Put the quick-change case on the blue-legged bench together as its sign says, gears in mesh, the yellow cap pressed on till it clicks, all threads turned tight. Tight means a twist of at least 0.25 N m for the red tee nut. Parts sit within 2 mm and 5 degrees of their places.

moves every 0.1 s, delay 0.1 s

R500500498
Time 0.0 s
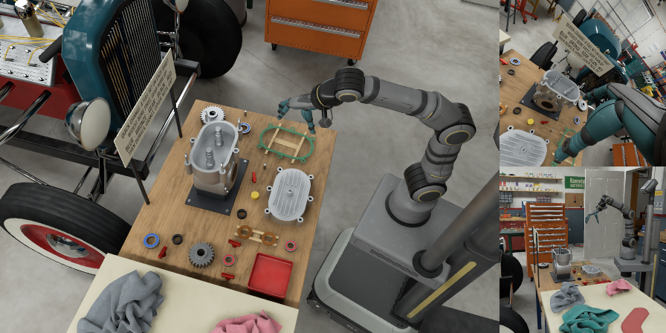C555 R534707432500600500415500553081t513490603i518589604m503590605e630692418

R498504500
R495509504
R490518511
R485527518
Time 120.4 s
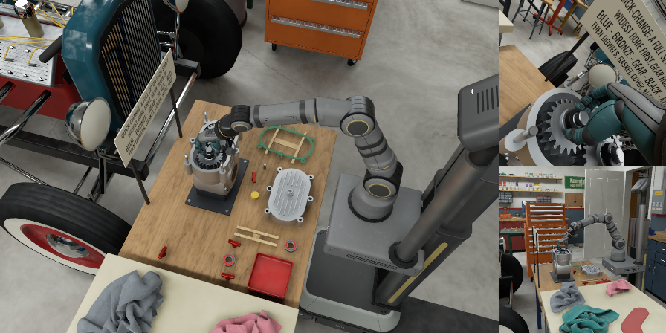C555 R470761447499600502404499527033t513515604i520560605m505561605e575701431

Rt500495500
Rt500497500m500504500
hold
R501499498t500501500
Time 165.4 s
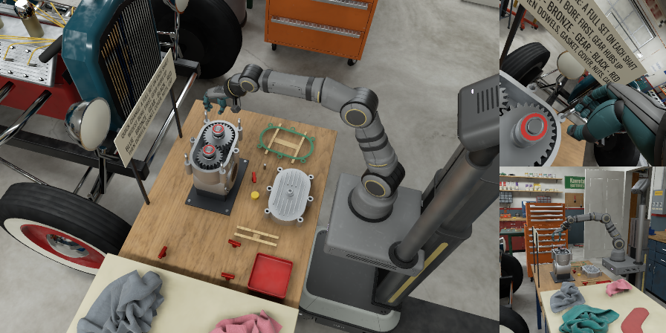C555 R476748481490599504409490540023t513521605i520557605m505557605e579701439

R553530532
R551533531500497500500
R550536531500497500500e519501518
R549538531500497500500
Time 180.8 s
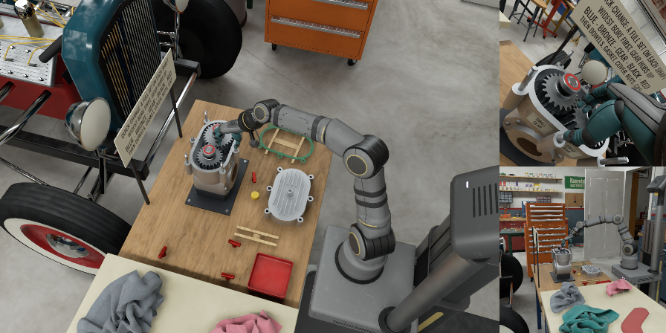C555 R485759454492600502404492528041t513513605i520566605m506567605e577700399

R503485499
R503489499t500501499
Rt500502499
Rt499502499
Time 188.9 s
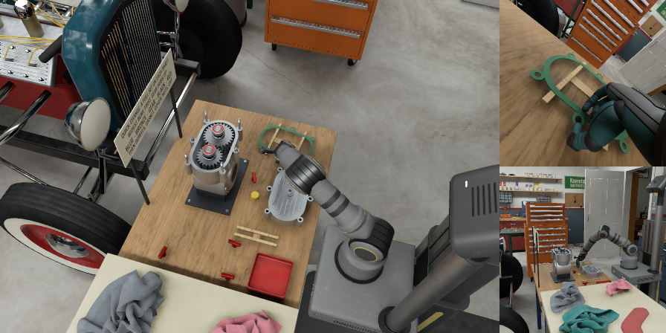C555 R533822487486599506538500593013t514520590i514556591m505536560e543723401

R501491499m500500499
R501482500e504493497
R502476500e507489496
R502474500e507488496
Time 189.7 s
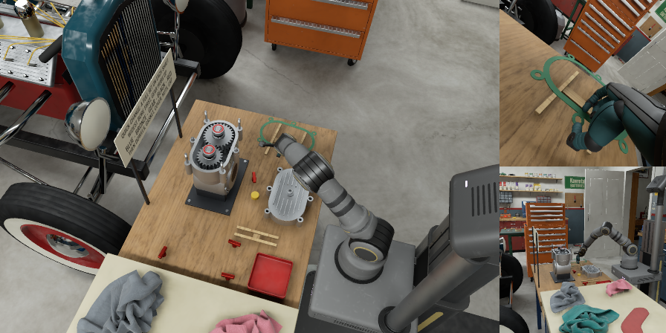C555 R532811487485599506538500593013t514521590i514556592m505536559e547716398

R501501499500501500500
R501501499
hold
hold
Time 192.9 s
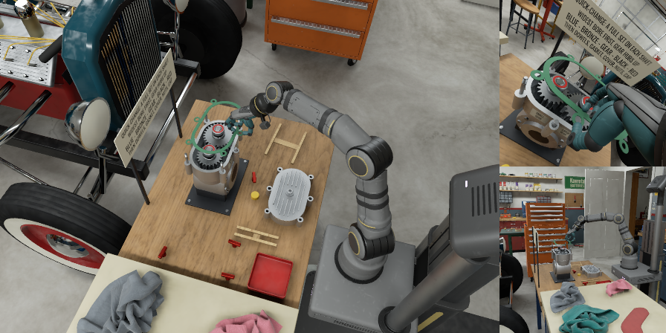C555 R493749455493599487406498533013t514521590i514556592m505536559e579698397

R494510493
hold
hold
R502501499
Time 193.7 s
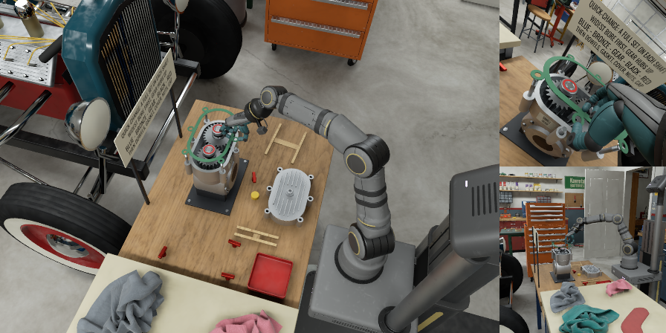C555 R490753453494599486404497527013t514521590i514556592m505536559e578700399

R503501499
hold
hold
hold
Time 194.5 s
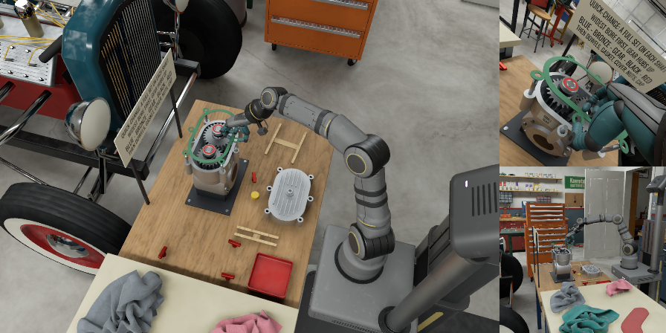C555 R491754453494599486404497527013t514521590i514556592m505536559e578700399

hold
hold
hold
hold
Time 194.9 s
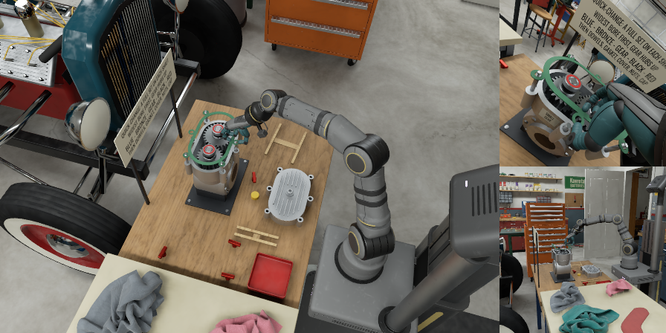C555 R490756453494599486403498526013t514521590i514556592m505536559e578700400

R502506500
R502511500
R502517500
R502518499
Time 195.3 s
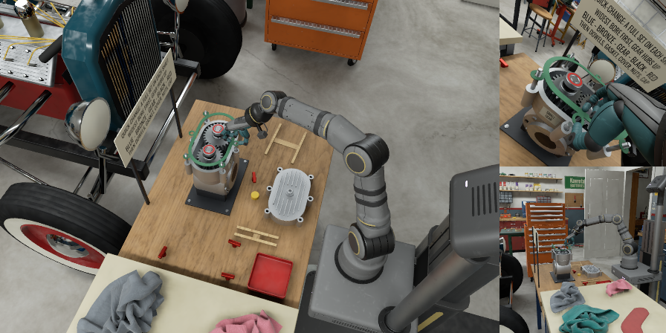C555 R490759453494599486403498526013t514521590i514556592m505536559e577700400

R502518499
R502516499
R502514499
R502512499
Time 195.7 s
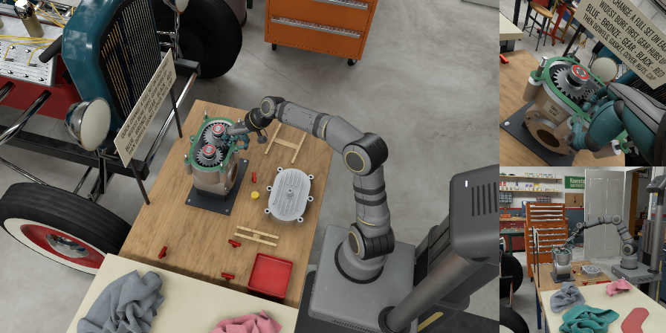C555 R490764453494599486403498526013t514521590i514556592m505536559e577701402

hold
hold
hold
hold
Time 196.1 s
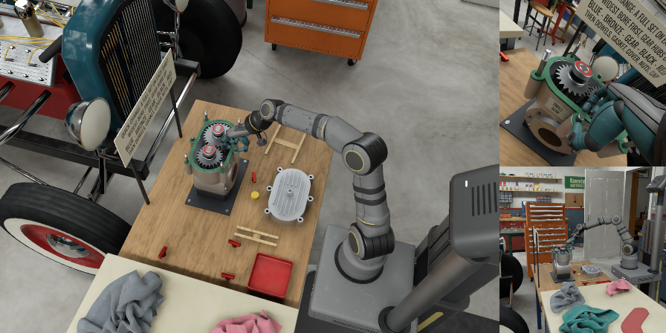C555 R490767453494599486403498526013t514521590i514556592m505536559e577701402

Rt499500500i500498499
Rt500499500i500499500
Ri500501500
Rt500498500i500502500
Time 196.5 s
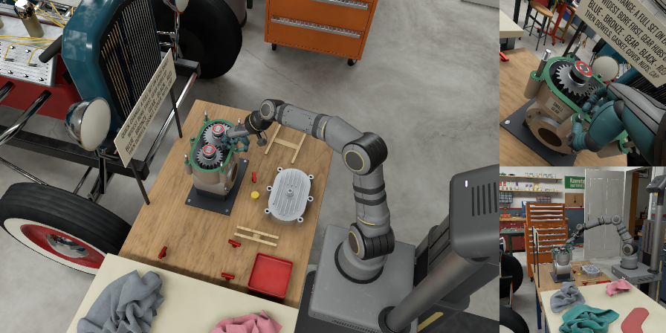C555 R490767453494599486403498526013t514520590i514556592m505536559e577701402

Rt500497500i500504500
Rt500497500
Rt499496500i499507500m500500501
Ri499505500m500500503
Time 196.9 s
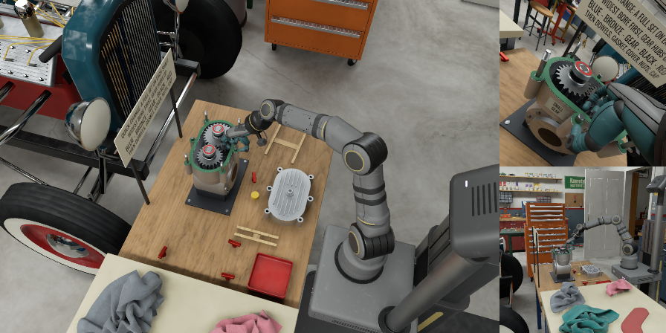C555 R490767453494599486403498526018t514517590i514559592m505536559e577701402

hold
hold
R502498499m500500501
R502492499m500500501
R505484500t499495501i500506500
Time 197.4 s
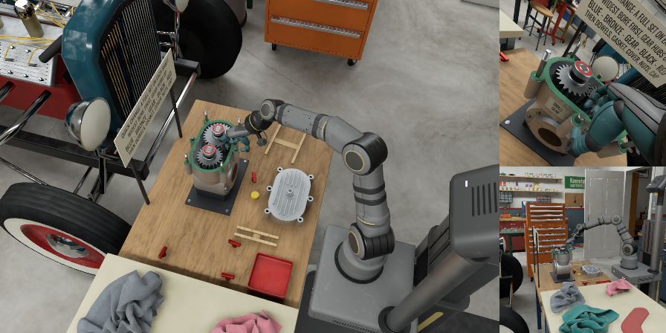C555 R490766453494599486403498526023t513515590i513564592m505536562e577701402

R510478501t499489506i499511506
R520479503501501499500t500486511i499516512
R532488505501500498500t501488512i500510511
R542502507502500497500i500506506
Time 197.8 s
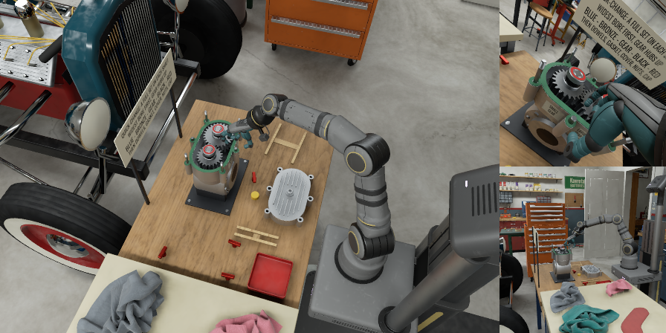C555 R494760454494599487404498526041t513503598i512578601m505536562e579699399

R549518508502500496500t500497503
R548533503502500496500
R542545497502500496500
R534552489503500496500t500499500
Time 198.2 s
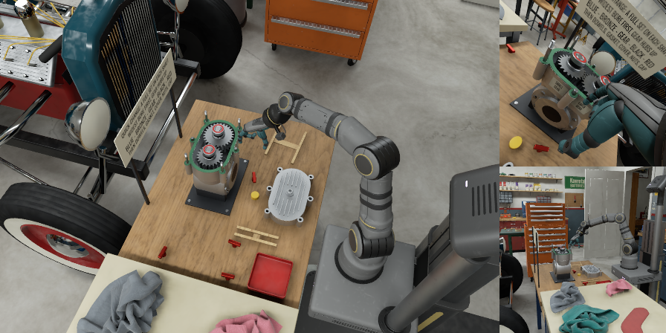C555 R507764456498599489403501526047t513499604i512581604m505536562e583697396

R527555482503500496500
R522552477503500496500
R519547475502500496500
R516537477
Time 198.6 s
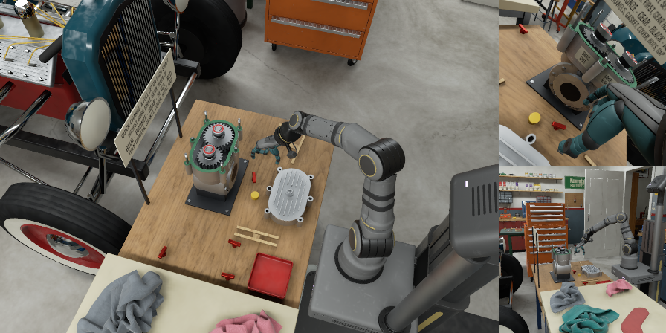C555 R517781452502600492404504526048t513498604i512581604m505536562e585697395

R513527482501500498500
R509517488
R505509493
hold
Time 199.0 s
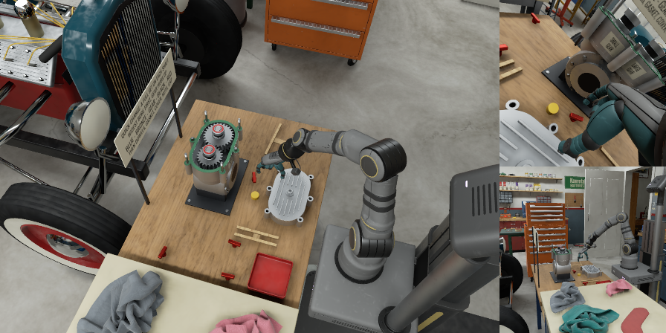C555 R521792446505600494404506527048t513498604i512581604m505536562e585696394

hold
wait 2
Rt500499500i501501500m500500503
Rt500497500i503504501m499504519
Rt500494500i506507501m499519536
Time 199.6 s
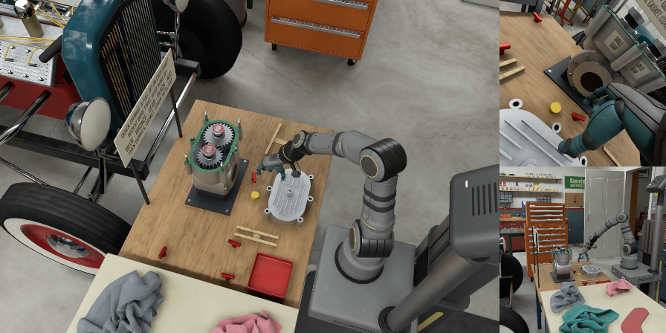C555 R521793445505600494404506526049t513498604i513581604m505536564e585696394

Rt500493500i506507500m500546539
Rt500494500i505504500m501549525
Rm501535508
Rm501517500
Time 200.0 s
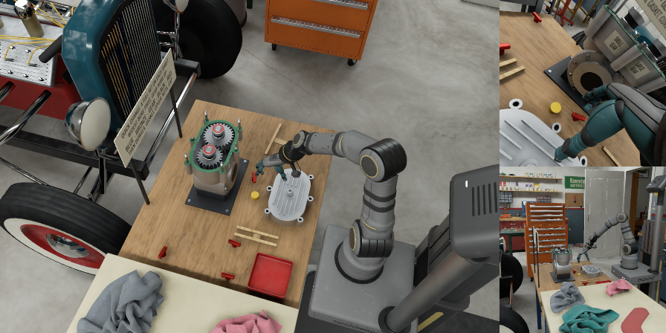C555 R521793445505600494404506526081t513490603i519589604m505579606e585696394

hold
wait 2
R502500499
R502496499e498498507
R502488499e498491507
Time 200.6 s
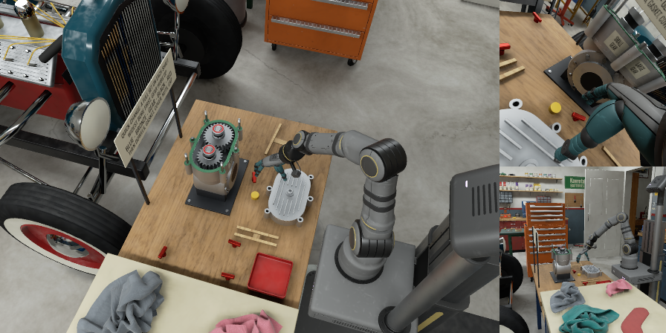C555 R521792445505600494404506526081t513490603i520589604m505589606e585696394

R503479499e498482507
R503472499e497476505
R503467499e497473503
R502469499e497474505
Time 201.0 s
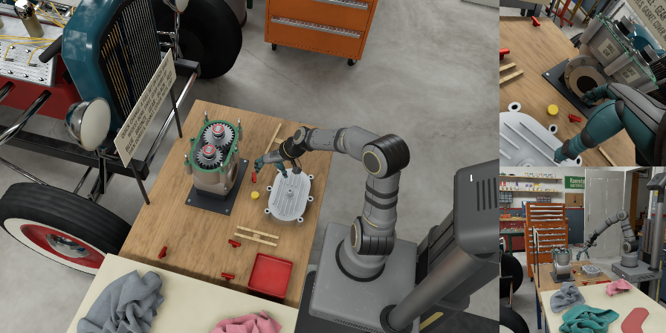C555 R521786445505600494404506527081t513490603i520589604m505589606e586691394

R502470499e497475506
R502474499e497476508
R502474500e496476507
R502475499e496476508
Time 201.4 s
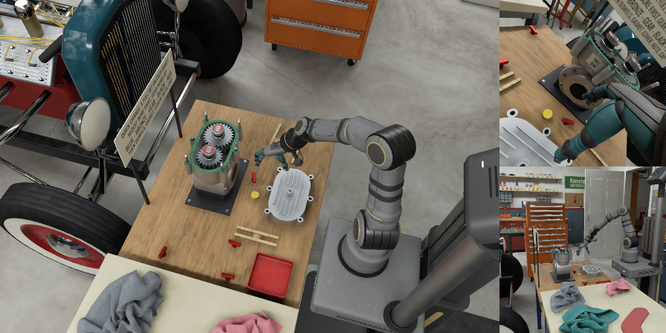C555 R521776445505600494404506526081t513490603i520589604m505589606e586681393

R502474499e497476507
R503475499e497476508
R503479499e497477511
R503486499e497484512
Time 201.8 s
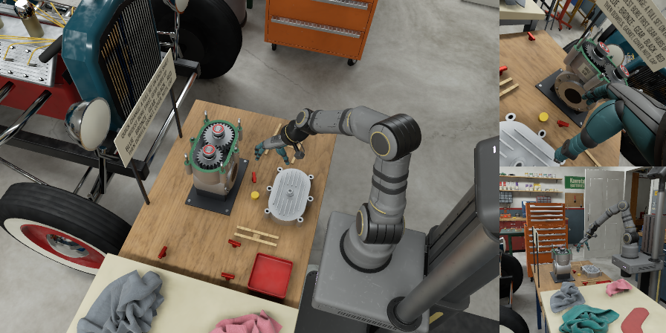C555 R521767445505600494404506527081t513490603i520589604m505589606e586672393

R502494499
hold
hold
hold
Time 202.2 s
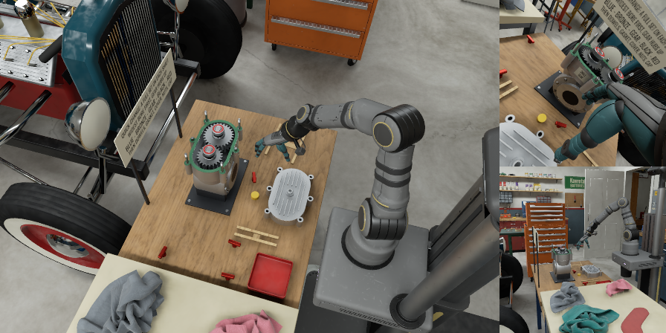C555 R521764445505600494404506526081t513490603i520589604m505589606e586667394

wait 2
R505505498500500499500t500505501i500496501m500499499
R507512497t500510501i500490501m500493499
R511523496i500493501m500489500
R515532496501500499500t500507500i500495500m500489500
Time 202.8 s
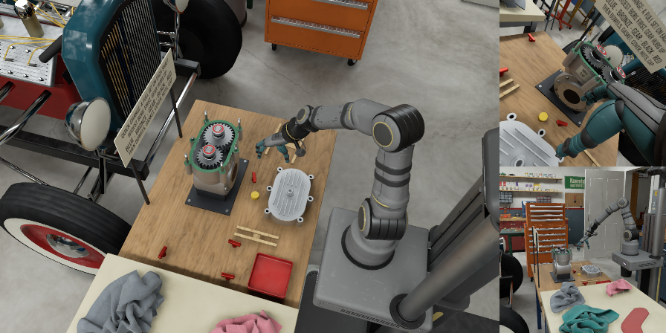C555 R522766445506600494404507527075t513496604i520582605m505585605e586667395

R519543495501500498500t500505500i500496500m500494500
R522550493502500498500i500496500m500497500
R523555493502500498500t500506501i500498500m500498500
R523555493502500498500t500501500i500498500m500499500
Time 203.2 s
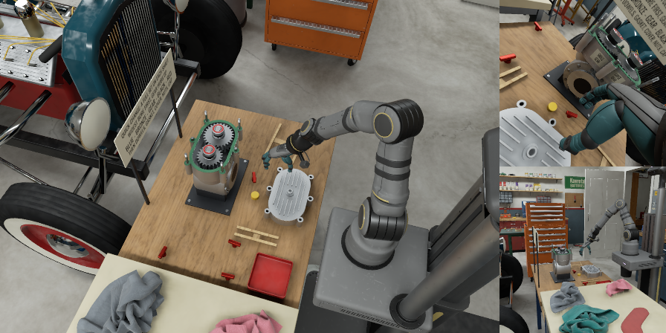C555 R529782443508600496404509527062t513503604i520577605m505577605e590673406

R520552493i500499500
R516546494501500498500
R511535495
R507525497
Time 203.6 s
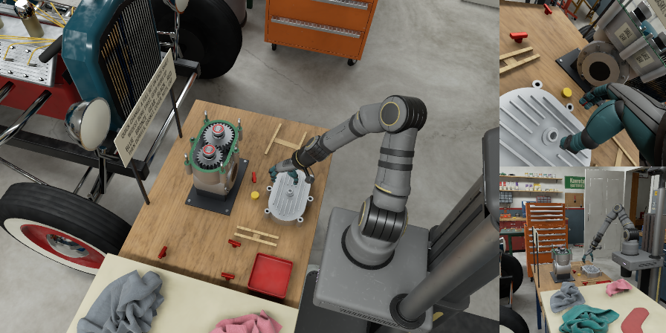C555 R533796442510599497404510527061t513503604i520576605m505576605e597682417

R504515498
hold
hold
hold
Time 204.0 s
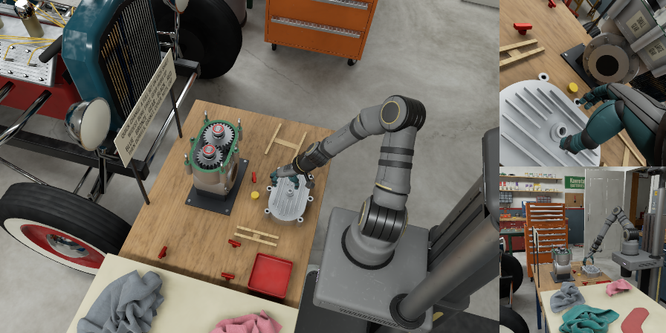C555 R534801442510599497404511527061t513503604i520576605m505576605e600687422

hold
R501506499
R501512499
R501519499
R501522499
R502521499501499500500
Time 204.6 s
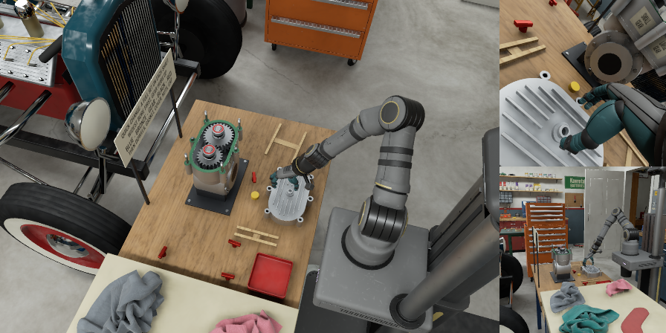C555 R534804442510599497404511527061t513503604i520576605m505576605e600690424

R502517499
R502511499
hold
Rt500506500i500495500m500495500
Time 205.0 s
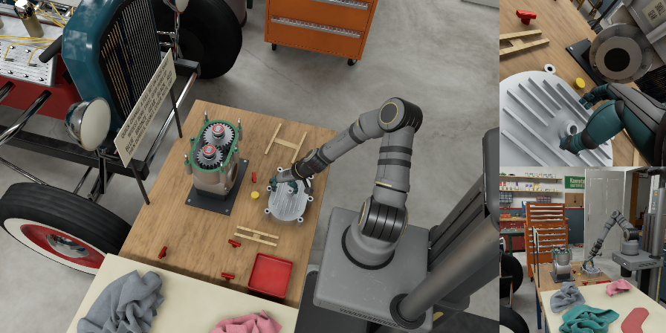C555 R534810442510599498404510526061t513503604i520576605m505576605e603697427

Ri500495500
Rt500506500i500495500m500495500
Rt500501500i500494500m500495500
Rm500495500
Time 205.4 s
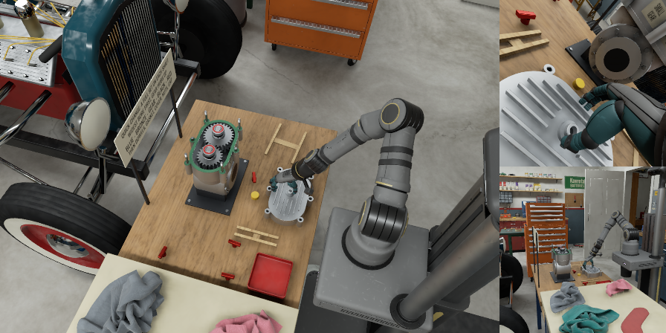C555 R534810442509600498404509526056t513504604i520575605m505571605e603697428

Rm500500501
Ri500493500m500501500
hold
hold
Ri500494501
Ri500494501
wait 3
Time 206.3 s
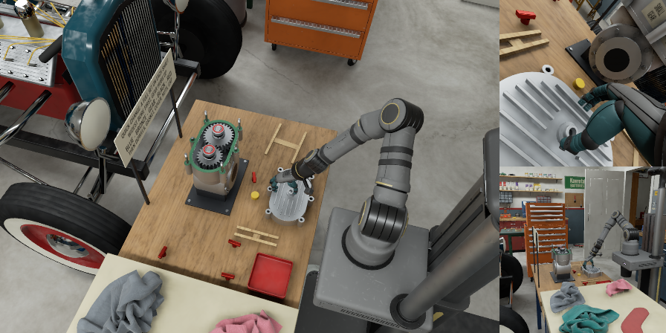C555 R534810442509600498404509526057t513502604i520571605m505571605e603697428

hold
Ri499499500
Rt501528498i499488499m500489498
Rt504550486i498476495m499478493
Rt507562472i497467491m499471489
hold
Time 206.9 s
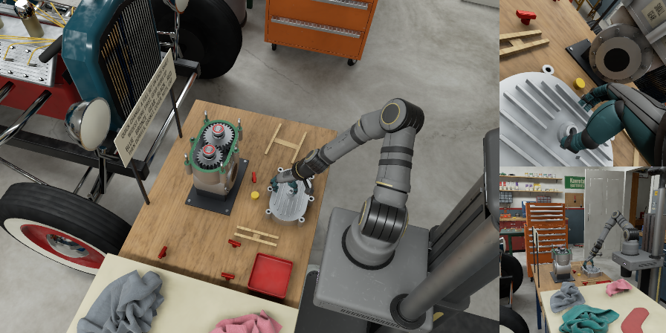C555 R534810441509600498404509526051t513504604i520568605m505568604e603697428

Rt507561470i497468491m499470489
hold
hold
hold
R502503499
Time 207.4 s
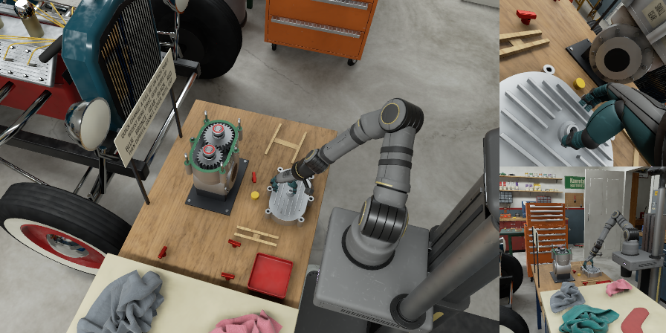C555 R534810441509600498404510526050t512506605i520568605m504568605e603697428

R502500499
R502496499
R502492499
R501488499
R501484499t507558470i497466489m500468486
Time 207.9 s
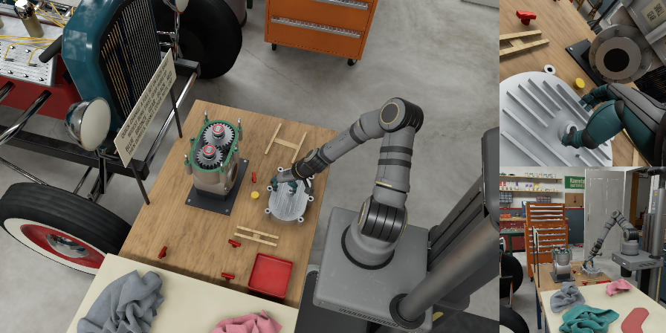C555 R534809442510599498404510526050t513507605i520570605m504569605e603696427

R502485499
R502486499
hold
Rt499558471i505465489m508472488
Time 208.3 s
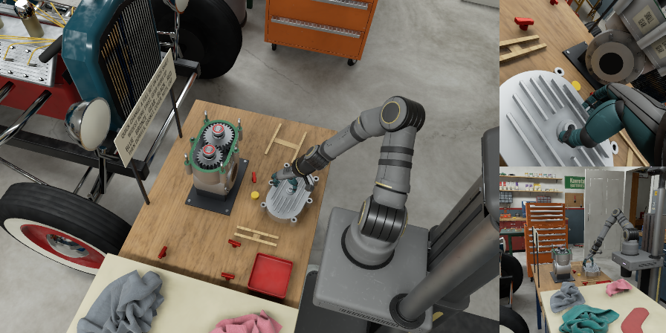C555 R534805442510599498404510526048t520507604i512570605m496566604e602692424

hold
Rt496558471
hold
Ri497468490
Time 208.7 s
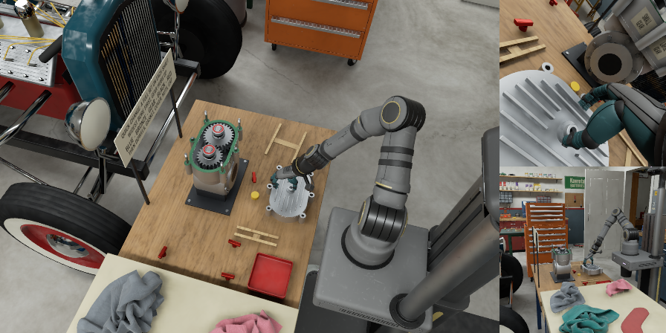C555 R534804442510600498404510526049t508507604i521568605m510569605e601691424

R502499498
R502500497t519557472i496470491m493468487
hold
Rt525556473m493466486
